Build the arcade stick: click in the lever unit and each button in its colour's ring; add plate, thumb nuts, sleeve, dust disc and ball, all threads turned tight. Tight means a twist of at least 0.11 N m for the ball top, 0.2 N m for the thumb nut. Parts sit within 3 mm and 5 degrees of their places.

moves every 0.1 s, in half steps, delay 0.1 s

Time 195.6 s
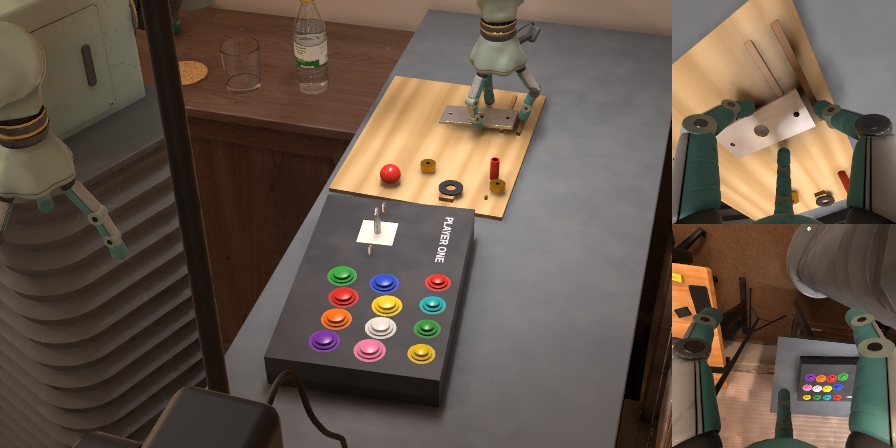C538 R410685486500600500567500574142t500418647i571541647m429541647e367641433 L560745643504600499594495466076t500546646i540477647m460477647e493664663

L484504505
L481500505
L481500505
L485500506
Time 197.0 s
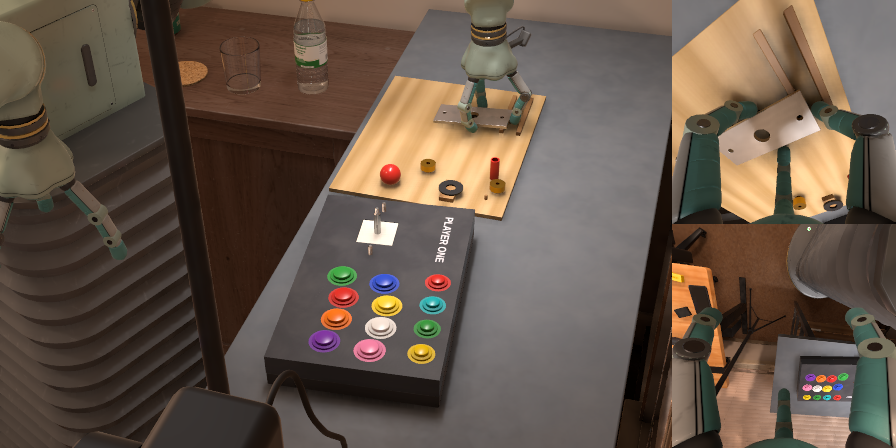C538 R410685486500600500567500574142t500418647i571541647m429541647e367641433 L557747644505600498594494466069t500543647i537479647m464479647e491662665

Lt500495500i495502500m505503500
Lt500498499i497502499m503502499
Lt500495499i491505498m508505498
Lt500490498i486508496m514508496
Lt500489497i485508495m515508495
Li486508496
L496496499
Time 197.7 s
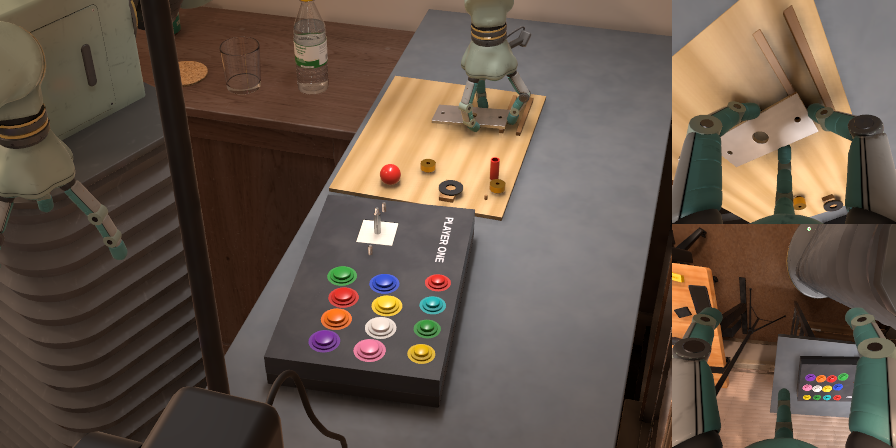C538 R410685486500600500567500574142t500418647i571541647m429541647e367641433 L557747644505600498594494466060t500538646i534481646m467482646e491663665

L496494499m515506496
L494480498500502500500i485507496
L492464491500504500500
L476448462500516500500
L458442430503530500500
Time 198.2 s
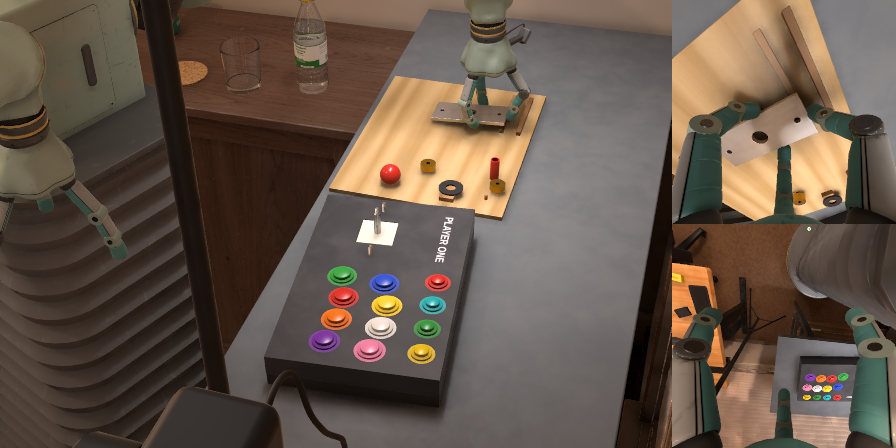C538 R410685486500600500567500574142t500418647i571541647m429541647e367641433 L557744644506600498593494465060t500537646i534481646m467482646e490662666

L443444401504542501500
L435448384504548501500
L431454379503550502500
L431458379503552502500
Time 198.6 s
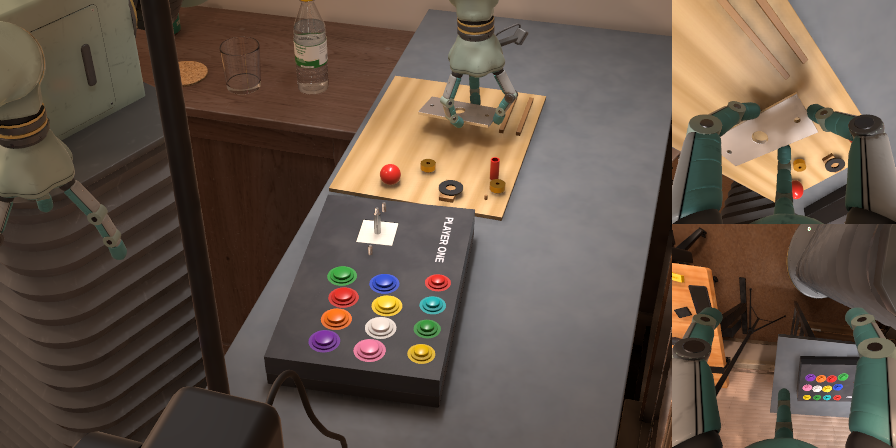C538 R410685486500600500567500574142t500418647i571541647m429541647e367641433 L549736629505600499584495446060t500537646i534481646m467482646e488659668

L431460379502552501500
L433462378502552501500
L430462378502552501500
L430464378503552502500
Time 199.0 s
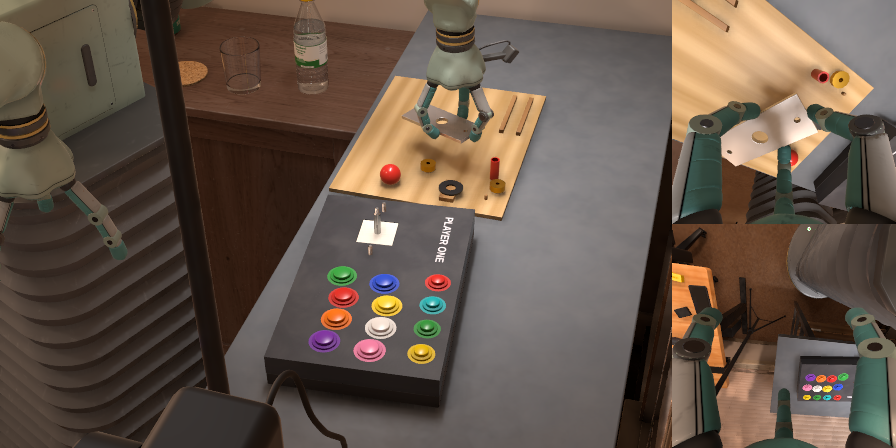C538 R410685486500600500567500574142t500418647i571541647m429541647e367641433 L538731610504600499565496424060t500537646i534481646m467482646e491661665

L430464378503552502500e549522442
L431466379502552504500e554518430
L431466379500552503500
L431468379500552503500
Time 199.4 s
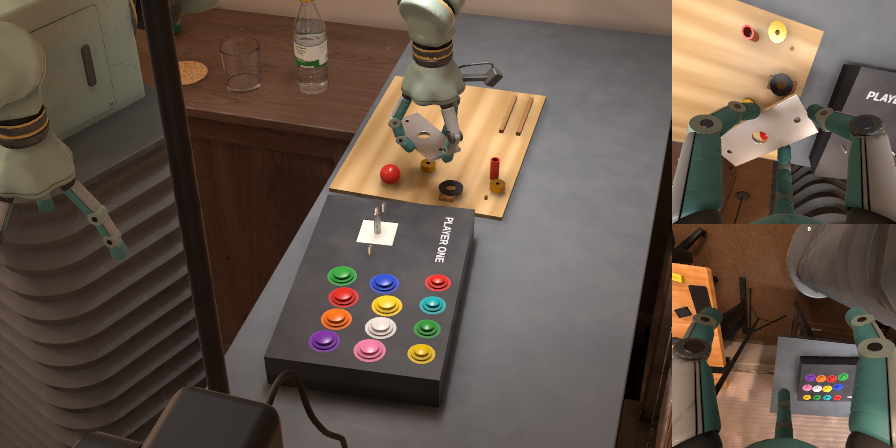C538 R410685486500600500567500574142t500418647i571541647m429541647e367641433 L528725590503600499541498409060t500537646i534481646m467482646e497664657

L431470379502550501500t500491498i484506496m515505496
L431472379502550501500
L431474379502550501500
L431476379500552503500
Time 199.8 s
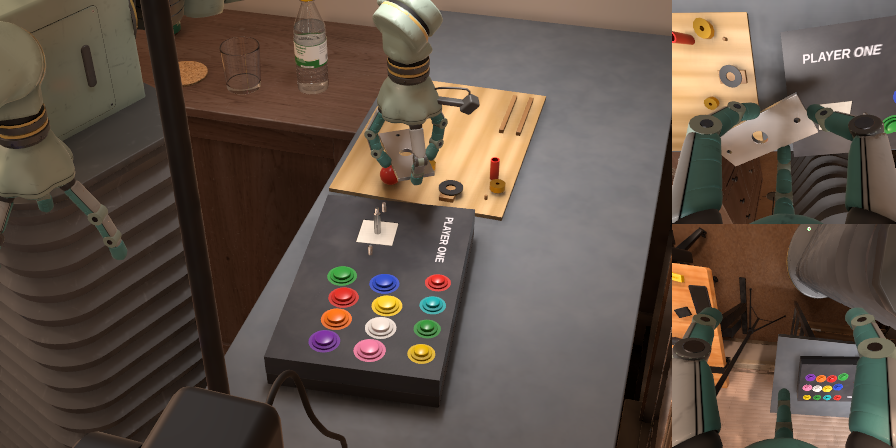C538 R410685486500600500567500574142t500418647i571541647m429541647e367641433 L517721571502600499514499401060t500537646i534481646m467481646e506666643

L431482379500552503500
L434490386500548503500
L447504409502540501500
L461518435502528501500
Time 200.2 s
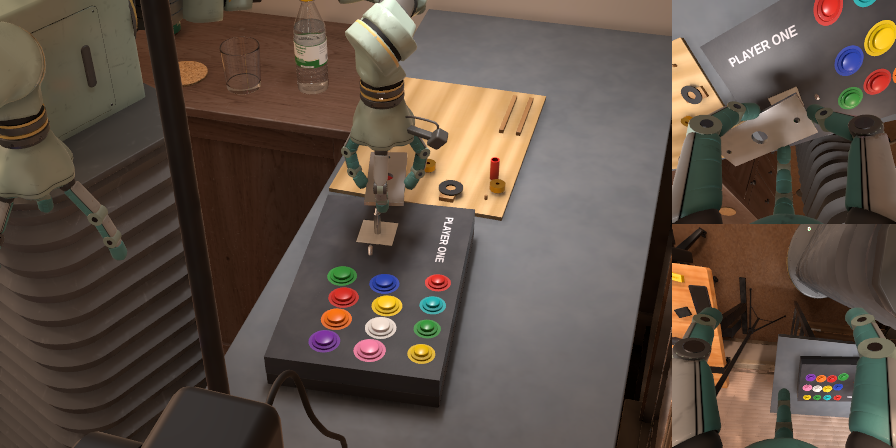C538 R410685486500600500567500574142t500418647i571541647m429541647e367641433 L507719552500600500486500401060t500537646i534481646m467481646e513667624

L478524466
L488522486
L495514496
L497506500
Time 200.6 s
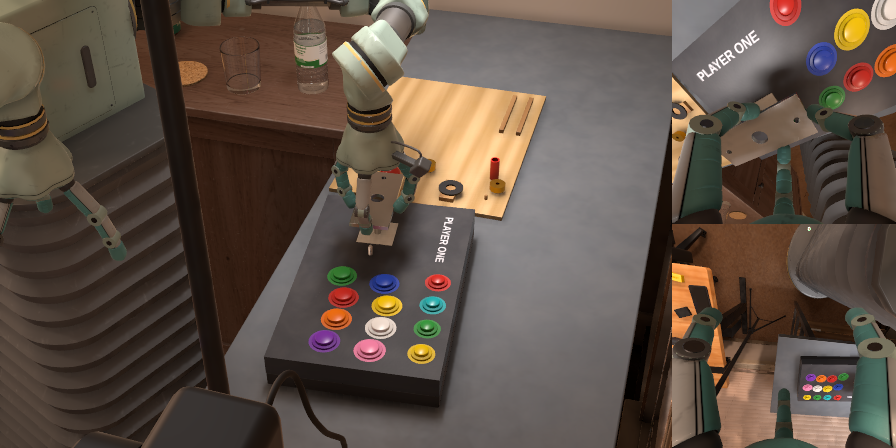C538 R410685486500600500567500574142t500418647i571541647m429541647e367641433 L503723546500600501477501403060t500537646i534481646m467481646e515669615

hold
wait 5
L499498502
hold
hold
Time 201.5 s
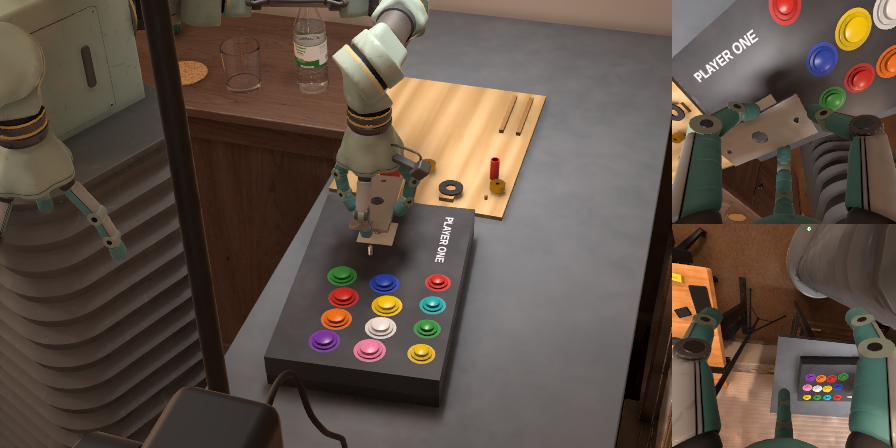C538 R410685486500600500567500574142t500418647i571541647m429541647e367641433 L503724546500600500477500403060t500537646i534481646m467481646e515670615

L498506503500502500500
L496516502t500492499i483505496m516505496
L496528502
L496536502
L497534500
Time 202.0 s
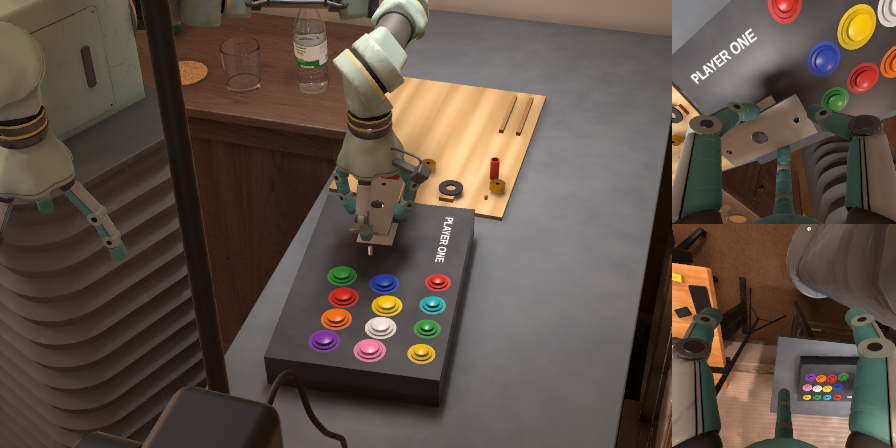C538 R410685486500600500567500574142t500418647i571541647m429541647e367641433 L503726546500600500476500403060t500537646i534480646m467481647e514671615

L497528500
L497518500
hold
hold
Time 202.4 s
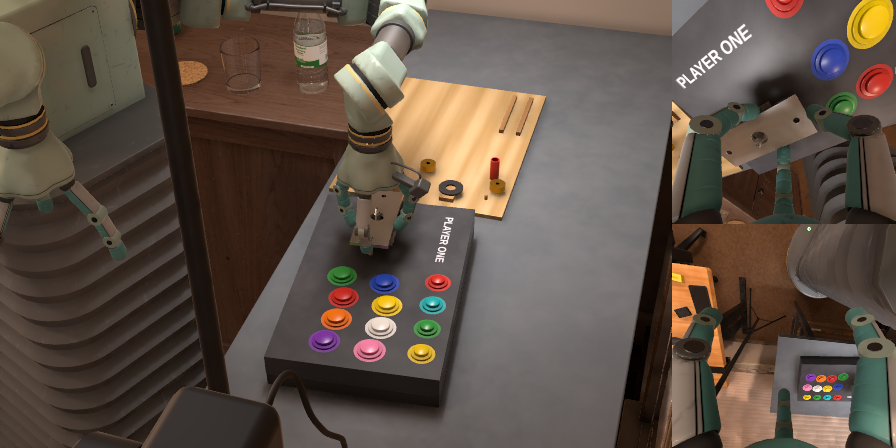C538 R410685486500600500567500574142t500418647i571541647m429541647e367641433 L503731546500600500476500403060t500537646i534480646m467481647e514674615

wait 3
L497498500
L497500500t500493498i484507496m517505495
L497504500
L497506500
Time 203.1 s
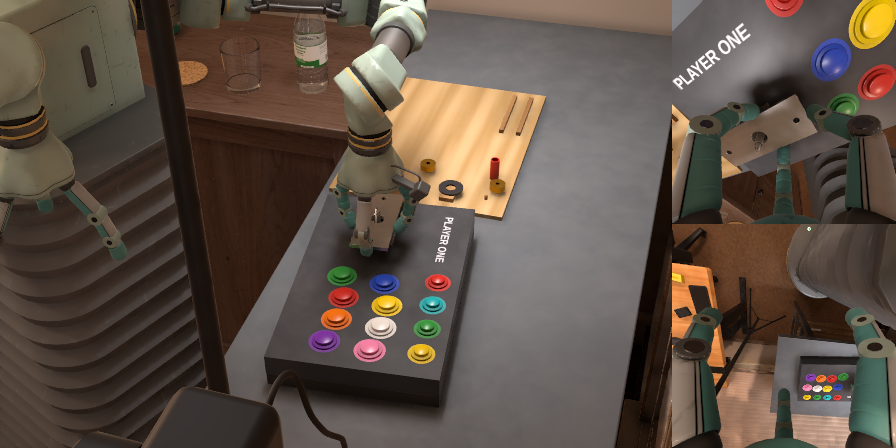C538 R410685486500600500567500574142t500418647i571541647m429541647e367641433 L503732546500600500476500403060t500537646i534480647m467480647e514675615

L497508500
L497512500
L497514500
L497512500
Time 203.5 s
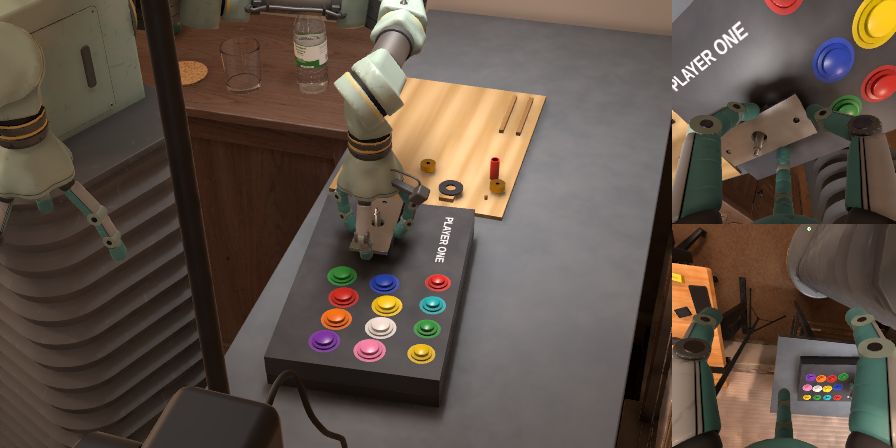C538 R410685486500600500567500574142t500418647i571541647m429541647e367641433 L503734546500600500476500403060t500537646i534480647m468480647e514675615

hold
hold
hold
L499498502500502500500t500495499i487504497m513504497
Lt500498499i496501499m504501499
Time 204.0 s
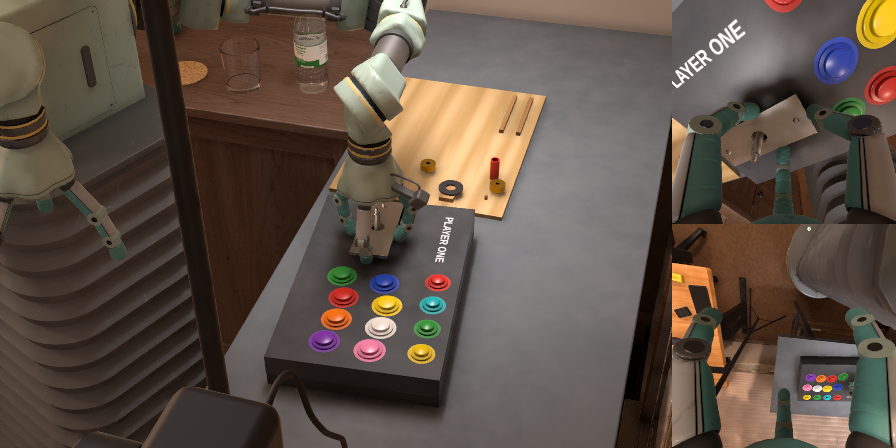C538 R410685486500600500567500574142t500418647i571541647m429541647e367641433 L503736546500600500476500403060t500537646i534480647m468480647e514676615

Lt500501500i501500500m499500500
Lt500502500i502499500m498499500
Lt500503500i503499500m498498500
Lt500504500i503498500m497498500
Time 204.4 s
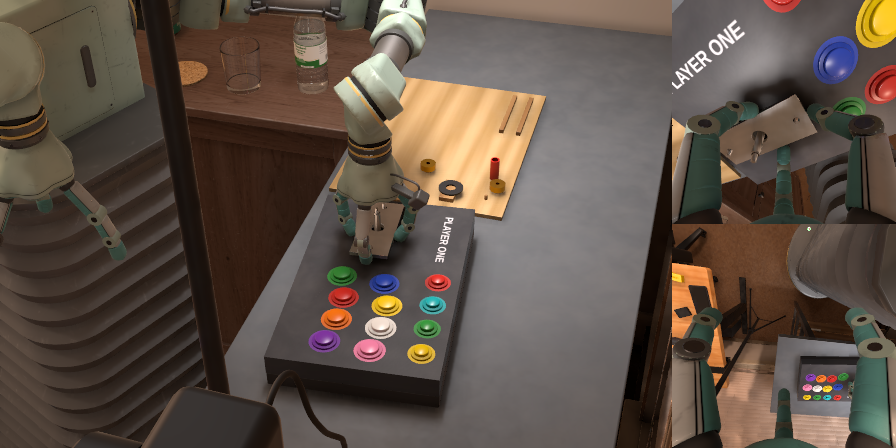C538 R410685486500600500567500574142t500418647i571541647m429541647e367641433 L503736546500600500475500403064t500538646i536479647m465479647e514676615

Li503498500
Li503498500
L497496500
L497488500i502498500
L497480500
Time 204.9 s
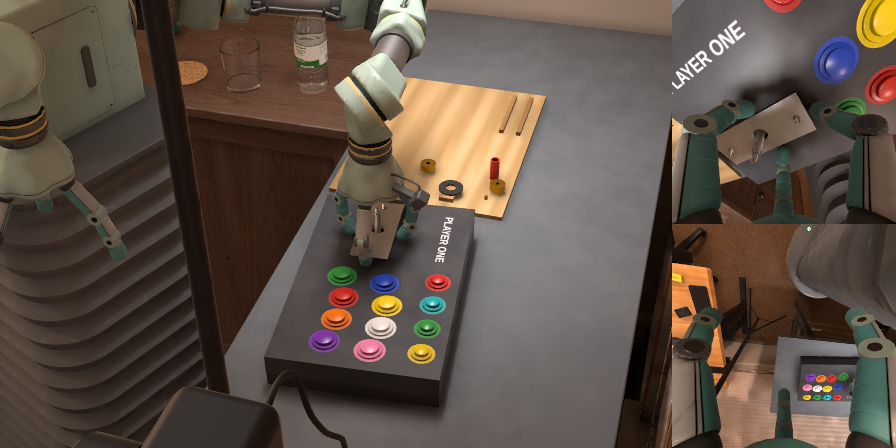C538 R410685486500600500567500574142t500418647i571541647m429541647e367641433 L503736546500600500475500403071t500542646i539477646m463478647e514676615

L497480500t500501500i499501500
hold
Li498502500
Lt500501500
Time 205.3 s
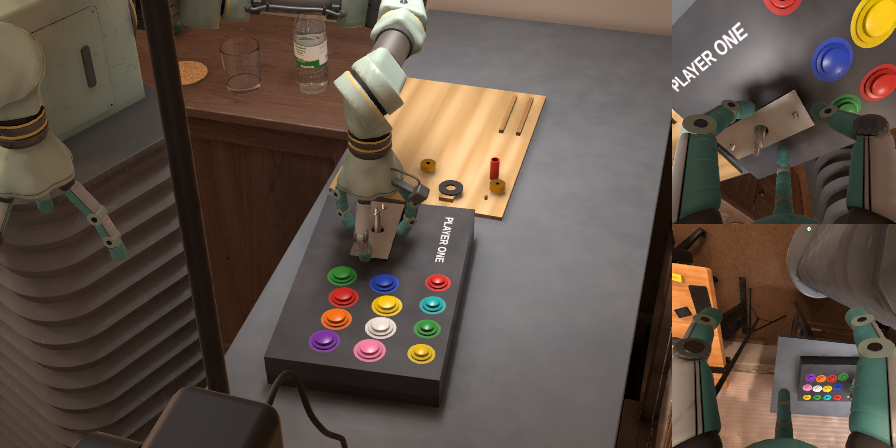C538 R410685486500600500567500574142t500418647i571541647m429541647e367641433 L503733546500600500475500403071t500543646i539477646m463478647e514675615

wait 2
L499480502500498500500t500492500i493504500m507505500
L502464504500496500500t500489500i490506500m510507500
L511442511500484500500t500489500i490506500m510507500
L521434521500470500500t500498500i497502499m503502499
